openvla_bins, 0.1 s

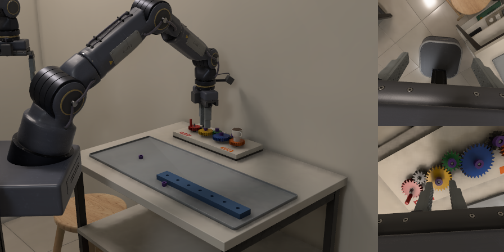R 55 -11 1715, 1 95 32, 38 30 -87, 27. L -569 -159 1638, 1 95 32, 100 -2 3, 110. Base. Camera 615, -1 -95 -32

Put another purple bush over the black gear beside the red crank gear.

123 130 112 128 124 127 63 128 128 128 128 128 128 255 128 128 128
